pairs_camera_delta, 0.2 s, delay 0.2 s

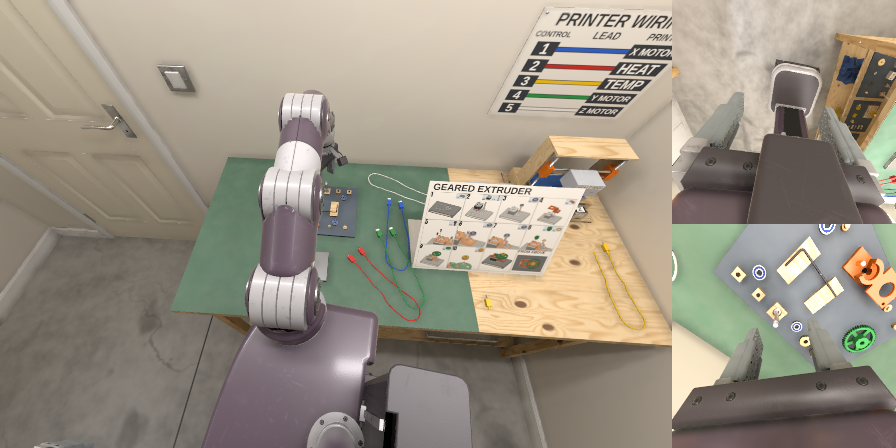R -39 -170 959, 0 54 84, -60 68 -43, 56. L -466 442 464, 0 53 85, 18 -84 52, 94. Base. Head -79 58. Camera 1700, 0 -53 -85

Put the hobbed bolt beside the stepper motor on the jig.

R: position x=+3 y=-1 z=+26 rotation rx=+0.6 ry=-0.3 rz=-1.4 | L: position x=+0 y=+1 z=+0 rotation rx=+0.0 ry=+0.0 rz=+0.0 | base forward=+0 left=+0 turn_left=+0.0
